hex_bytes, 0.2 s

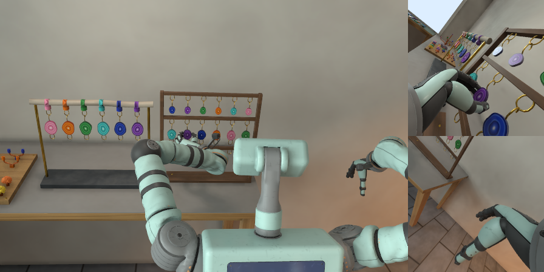R 530 683 1016, 0 100 0, -8 0 100, 81, tips 13 -10 103, 18 89 104, 3 90 105. L -28 685 1301, -7 0 100, 100 0 7, 29, tips 13 -17 105, 18 -58 106, 3 -59 106. Base. Camera 1707, 3 47 88, 100 -6 0

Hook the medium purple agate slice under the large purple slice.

8008008008008008000008008008008008008008008008008407FE7FD800800800D368017C97F08018047F07FF80A7F2800800800
